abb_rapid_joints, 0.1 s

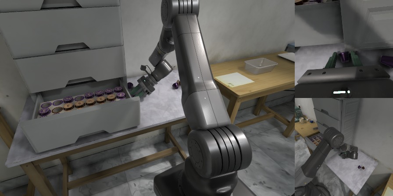R joints 14 56 72 57 75 53, 601 17 20, 8 82 -57, 100 -10 0, 45. Torso joints 324. Base. Camera -117 287 536, 74 -37 -57, -45 -89 -1
MoveAbsJ [13.8,56.2,72.4,57.4,74.5,53.2], vmax, fine, tool0;
g_MoveTo 44.7;
Set_torso [324.4];
Set_base [0.0,0.0,0.0];

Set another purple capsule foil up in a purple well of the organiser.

MoveAbsJ [13.8,56.4,72.2,57.4,74.6,53.3], vmax, fine, tool0;
g_MoveTo 41.7;
Set_base [0.0,0.2,0.0];
